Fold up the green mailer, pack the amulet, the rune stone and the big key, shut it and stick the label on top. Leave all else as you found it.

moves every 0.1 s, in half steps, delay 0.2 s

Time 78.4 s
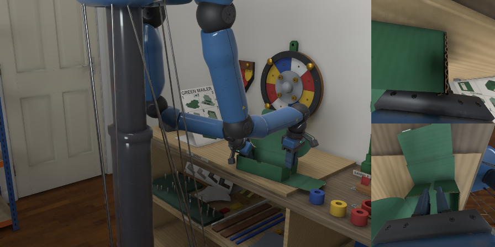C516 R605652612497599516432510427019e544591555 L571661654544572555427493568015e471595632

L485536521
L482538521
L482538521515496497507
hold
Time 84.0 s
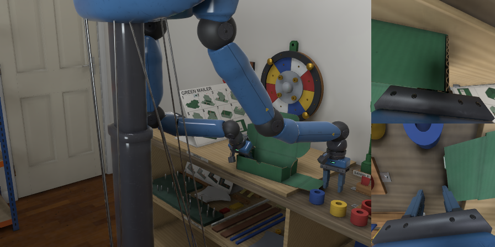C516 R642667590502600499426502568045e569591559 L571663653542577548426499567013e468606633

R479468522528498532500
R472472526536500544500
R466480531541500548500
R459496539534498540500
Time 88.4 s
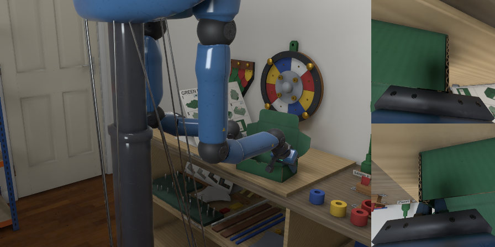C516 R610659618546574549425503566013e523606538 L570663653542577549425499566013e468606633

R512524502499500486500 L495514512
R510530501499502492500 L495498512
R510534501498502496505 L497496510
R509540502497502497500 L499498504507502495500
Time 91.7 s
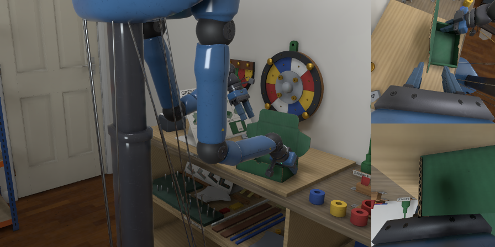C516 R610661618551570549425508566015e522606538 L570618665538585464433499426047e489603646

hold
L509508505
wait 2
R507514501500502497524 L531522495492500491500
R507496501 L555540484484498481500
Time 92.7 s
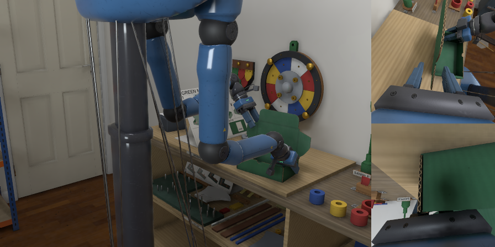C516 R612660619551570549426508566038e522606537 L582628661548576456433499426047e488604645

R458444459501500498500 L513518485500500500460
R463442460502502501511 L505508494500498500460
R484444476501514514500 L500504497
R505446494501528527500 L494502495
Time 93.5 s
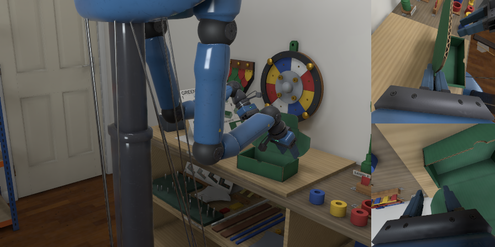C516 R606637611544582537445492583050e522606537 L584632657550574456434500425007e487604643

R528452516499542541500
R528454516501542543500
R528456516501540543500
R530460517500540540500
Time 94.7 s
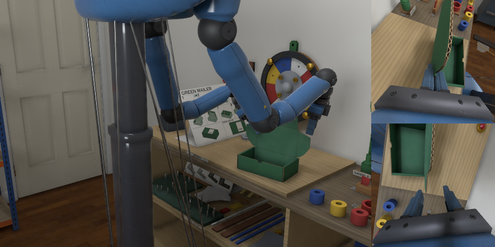C516 R629620624486595528553483583050e572587568 L583632656550574456434500425007e486604642

R515538510494520532500
R492560494
R471556478502502504500
R457528471508500506500
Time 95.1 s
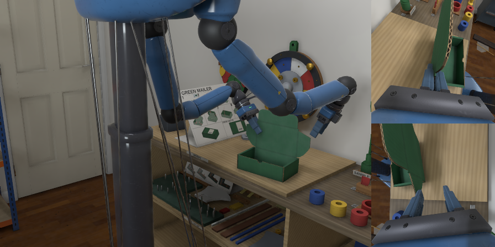C516 R633628627468591528566500575050e581578571 L583632656550574455434499425006e486604642

R447508476512500513500
R441504489515500516500
R439502506517500517500
R439502519516500519500
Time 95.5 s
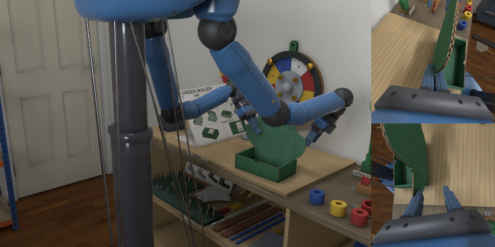C516 R622632622461585535567499575050e574587565 L583632656549574455432500426007e487604643

R450500537514500517500
R464500551511500515460
R475500545508500509460
R482500524505500504460
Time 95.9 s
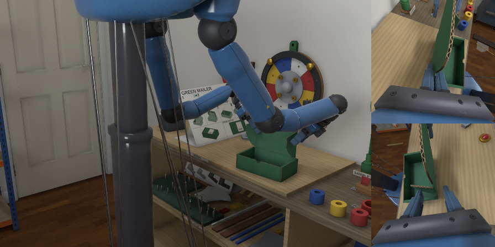C516 R612632628451576543567500575050e570589565 L583632656550575456434500425007e486604643

R488500508502500501500
R493500505500500500460
R496500505500500500472
hold
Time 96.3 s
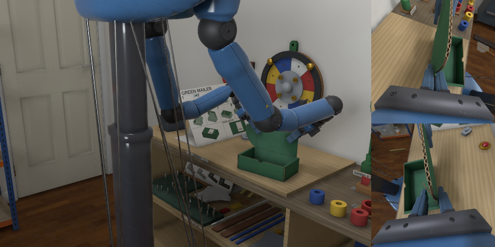C516 R609632632450574545566500575014e569589566 L583632656550575456434500425007e486604642

R500500503
hold
hold
L500500500500500500500
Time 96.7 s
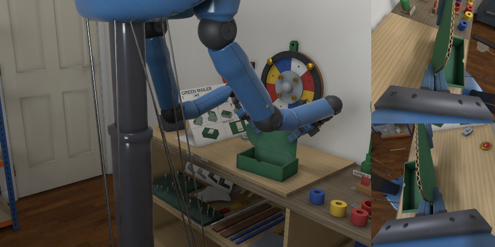C516 R609632632449574544566500576009e570589566 L583632656550575456433500425007e486604643

hold
hold
hold
hold
L500500500
hold
hold
hold
L500500500500500500523
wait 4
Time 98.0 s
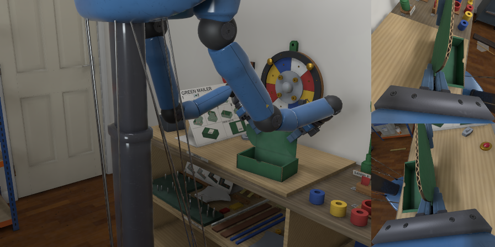C516 R609632632449574544566500575008e569589566 L583632656550575455433500426022e487604643

hold
L492500506503500503500
L468500525508500509500
L447502541514500517500
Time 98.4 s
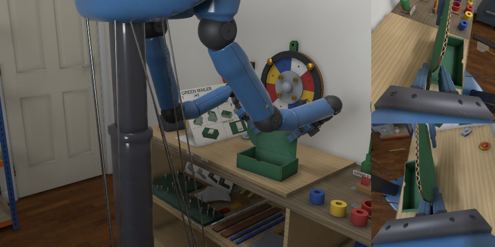C516 R609632632450574545566500575008e569589566 L582632657549575456433500426030e486604643

L437502546517500520500
L439500535516500519500
L449500501506500508500
L465500467497500497500
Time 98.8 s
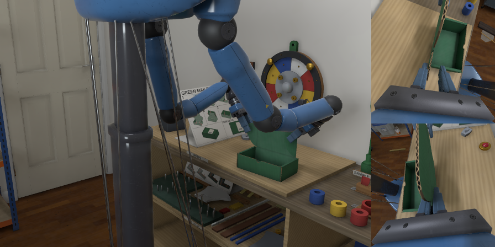C516 R609632632449574544566500575008e569589566 L570632666539585465433500425030e484604643

L480500449492500491500
L495500444491500489500
L510500442491502489500
L521500447489502491500
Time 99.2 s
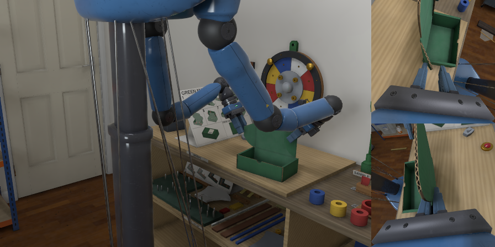C516 R609632632448574543565500576009e570589566 L565632657543582462434500425030e476606637

L536500457489500491500
L547498472491500489500
L553498490
L552498507498500496500
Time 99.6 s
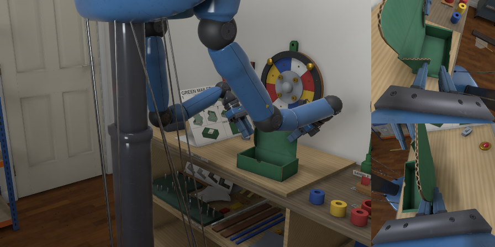C516 R609632632449574544566500575009e569589566 L572632648549576456434499425030e475606636

L544498519
L530498520498500499500
L515498513
L494500500
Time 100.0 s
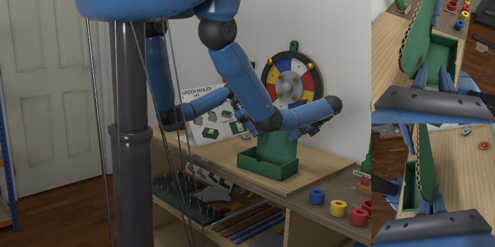C516 R609632632450574545567500574008e569590566 L582632650550574455434499425029e483605640

L469500484
L446500477
L435498490503500503500
L434492510505500504500
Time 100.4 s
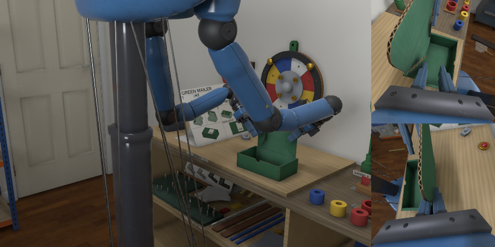C516 R609632632450574545567500575008e569590566 L576632648550574455434500425030e478606637

L438482529
L450478537500500503500
L472488524
hold
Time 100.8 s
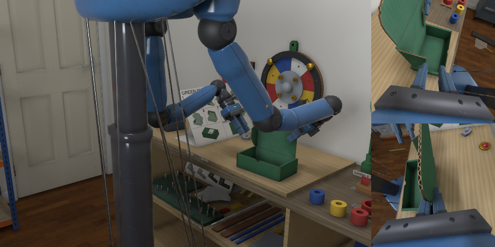C516 R609632632450574545566500575008e569589566 L562629653549576457434500425030e471606634

hold
hold
hold
L500498500
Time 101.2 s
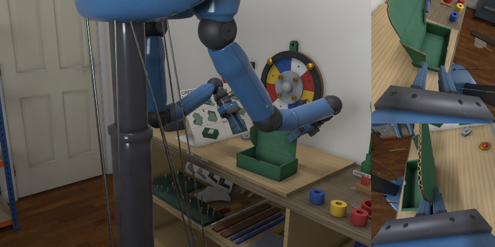C516 R609632632450574545566500575008e569589566 L561628654548576457434500425030e471606634

R498498499 L498496499
R498498496 L494494498
R498498496
hold
hold
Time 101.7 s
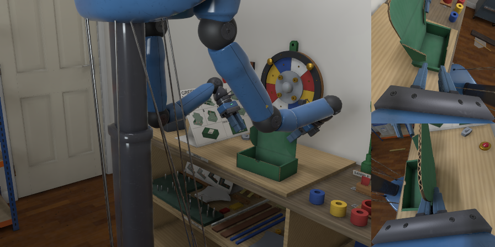C516 R609632632450574545566500575008e569590565 L561628654548577457434500425030e471606634

hold
R500498500500500500540 L486504501518516494536
R500498500500500500540 L472508502536532489500
R498498499500500500540 L466508503542538488500
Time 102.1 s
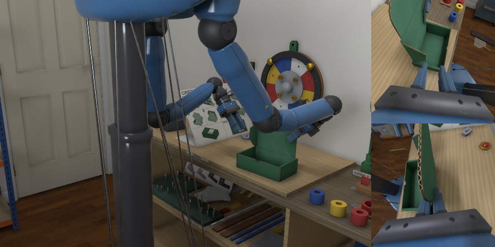C516 R609632632450574545566500575008e569590565 L560628654547578459430505429030e470606633

R498500499500500500540 L468508504543538489500
R500500500500500500540 L468508504543536489500
R501498498500500500540 L468508504542536488500
R511486483500500500527 L469508502542538488500
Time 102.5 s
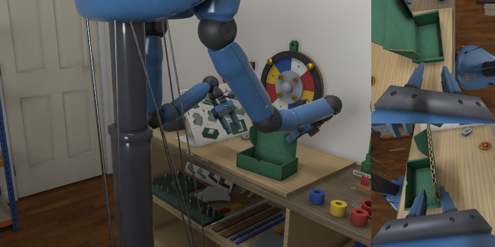C516 R609632631450574544566500575048e569590565 L552630655545585473415531457058e463606628

R521476466 L471508504542536488500
R525472458503502497500 L469508505542536488500
R525470455505506494500 L468508504540538490500
R524470444508514488500 L467510501541538495500
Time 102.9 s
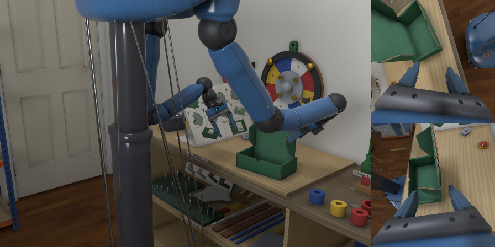C516 R612627626451574545567499574075e570590563 L546632656547587487412547494066e453604622

R522470440511516481507 L469510502543538502500
R532476462509502465500 L468508504543538505500
R545484491502484449500 L468508504540538505500
R552488507493470447500 L469508505540538505500
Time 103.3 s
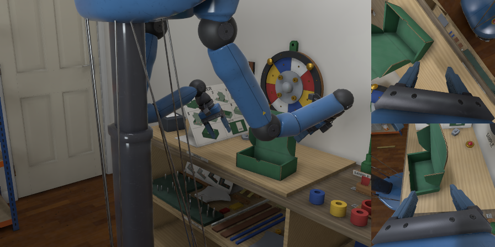C516 R619621614467578554570482569082e566594555 L538634656546589502416542535066e443601618

R553490509486464454500 L471510507543538505500
R552490507483462459500 L469510505541538504500
R551488504481460463500 L468508504541538504500
R551486504479458469500 L468508504543538505500
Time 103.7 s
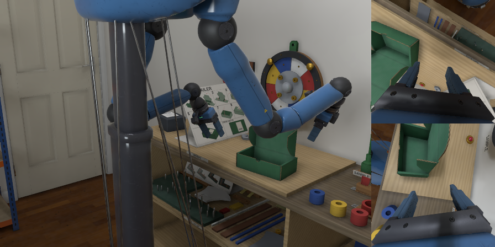C516 R630619616486590541540468586082e570591560 L532636657545588517431523569066e432597617

R551488504478458473500 L470508501539534504500
R550488506480460475500 L482504500523520504500
R553488506482460472500 L493502502507506501500
R553488506489462467500 L500500503
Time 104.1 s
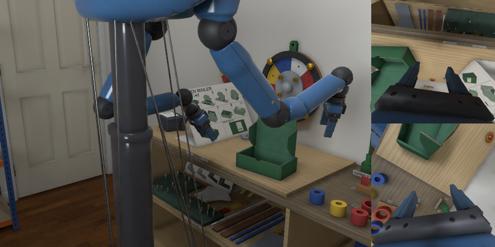C516 R641616617496597523505477597082e577583568 L526637658548583528449500586066e421591618

R551488504493464462500 L500500500500500500500
R550488503495466459500
R550488503497466458500
R551488504497464458500
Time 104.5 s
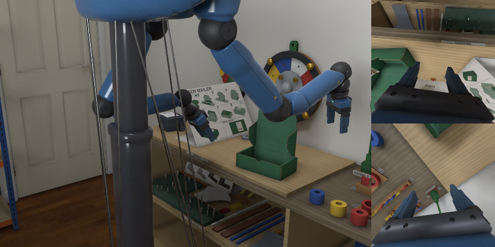C516 R653614618517597518472488595082e577582570 L526638658548583529450499586066e421591617

R547490506496468462500
R529494503498480477500
hold
hold
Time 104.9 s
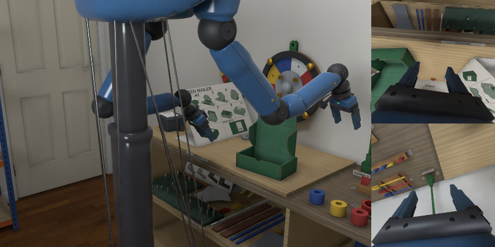C516 R663612619537590522450500586082e575584569 L526638658548583529450500586066e421591617

hold
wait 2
B500504501
B501512503
B502522505
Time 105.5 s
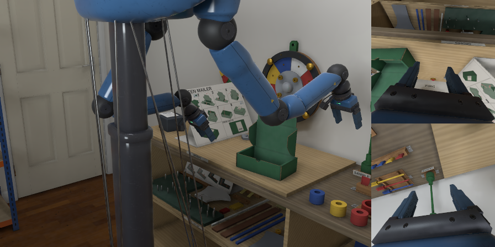C516 R663612619537590522450500586082e575585569 L526638658548583529450500586066e421591618

R496498507498500499500 B502530506
B503537508
B503544510
B504549511
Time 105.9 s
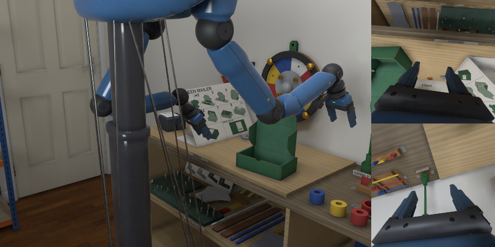C516 R658612631537590523448500586082e569585582 L520637668548583530448499586066e415591628

L500500500 B504554511
B504557512
B504559513
B504560514
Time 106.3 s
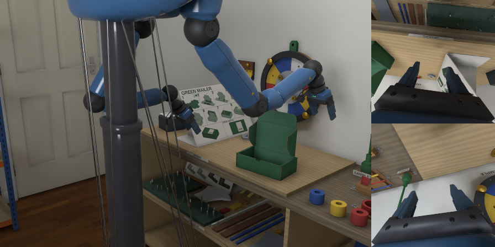C516 R645612657536590524445500584082e558585606 L507638689547583531445499584066e402591647

B504560514
B504559513
B504556512
B503552512
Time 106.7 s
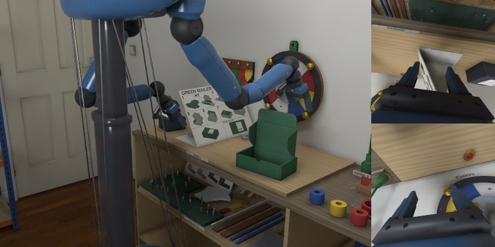C516 R629612689536590525442500581082e545585634 L490638715545583533442500581066e387591667

B503547511
B503541509
B503534507
B502527506
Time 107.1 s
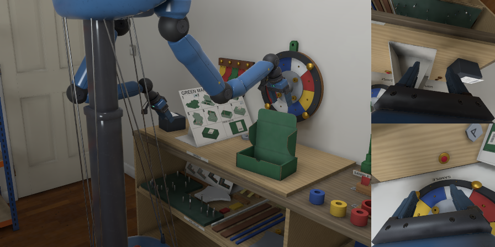C516 R615611714535590526439501579082e534585655 L474638736544583534439500579066e375591683

B501519505
B500510503
hold
hold
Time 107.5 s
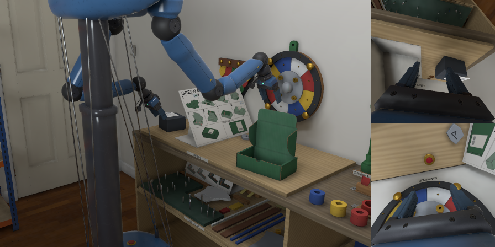C516 R608612727534590527438501578082e528585664 L467638745544583535438500578066e369591690

L503498497
hold
hold
hold
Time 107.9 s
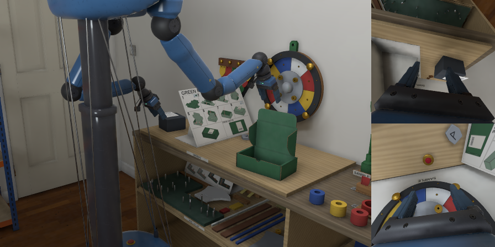C516 R608612725534590527438500578082e529585663 L467637744543583535438499578066e369591689

hold
hold
hold
R502538494503500497500 L535506530500502500471
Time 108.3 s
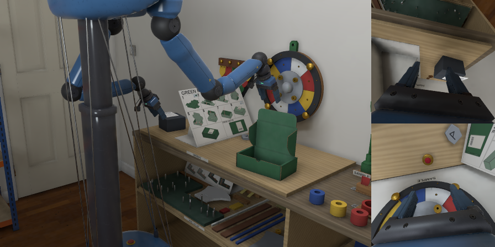C516 R608612726534590527438500578082e528585664 L467638745544583535438500578066e369591690

R502578494505500494500 L567512563499504502500
R504594493505500494500 L580514576497506503500
R505590494506500492500 L580516573497506503500
R504592493506500492500 L578516572499506502500
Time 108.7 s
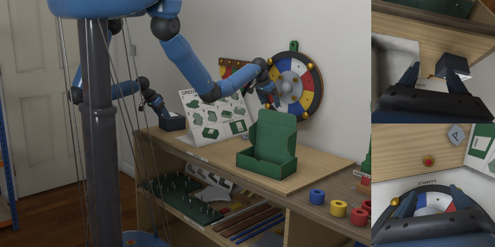C516 R608622725537588529438500578082e525589660 L476639754544583534439500579066e386600693

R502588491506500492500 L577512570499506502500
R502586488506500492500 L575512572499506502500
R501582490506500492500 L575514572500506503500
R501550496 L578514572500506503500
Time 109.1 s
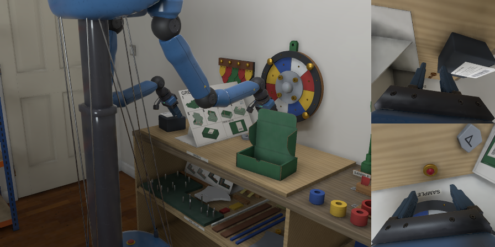C516 R609642724541585533438500578082e521593656 L494643770544584530443500582037e408606706

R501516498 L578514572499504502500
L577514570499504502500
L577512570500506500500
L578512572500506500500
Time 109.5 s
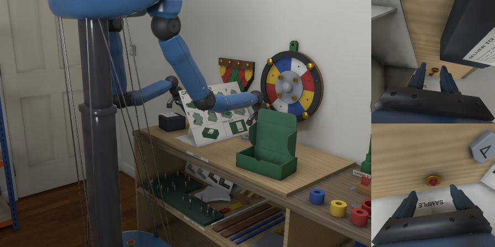C516 R610652723544583535438500578082e520593655 L511647786544586528447500584037e427605721

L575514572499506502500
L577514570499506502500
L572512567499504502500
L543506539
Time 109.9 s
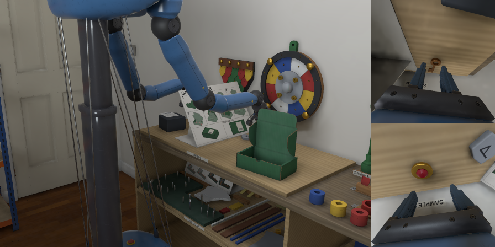C516 R609651722544583535438500578082e520593655 L529650802544586525451500587037e445597737

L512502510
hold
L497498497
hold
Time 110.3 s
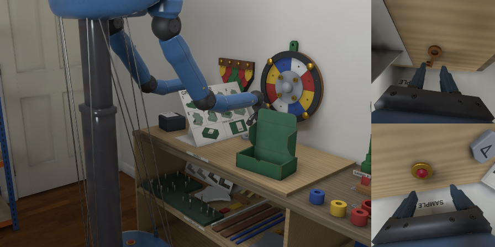C516 R610652723543583535438500578082e520593655 L537651810544587524452500588037e451593743

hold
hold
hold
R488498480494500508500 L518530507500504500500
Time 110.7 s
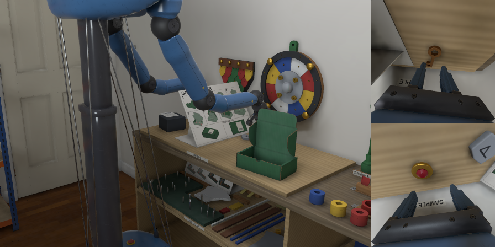C516 R610652723543583535438500578082e520593655 L536651809544587524452500588037e451593743

R480496459487500515500 L537560515500508500500
R479498451483500520500 L537558515500506500500
R482500450485500521500 L527544512500502500463
R487498466490500515500 L515526507
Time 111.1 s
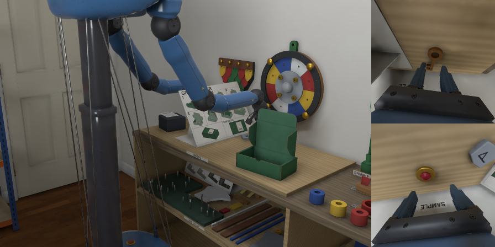C516 R607651717537588530438500578082e520594653 L541659811545587522455500589037e458586749

R493498486495500506500 L504510501
hold
hold
hold
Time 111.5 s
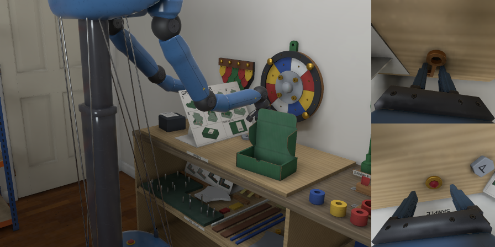C516 R604651711529593524438500578082e521594653 L544665813545587522455500589015e462582752

R500500500 L502498501
L502490501
L500478500
L487460494
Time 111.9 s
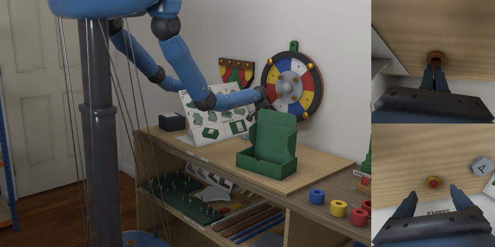C516 R604651711529593524438500578082e521594653 L544664813545587522455500589009e462582752

L472444487
L473450485
L488474492
L497494500
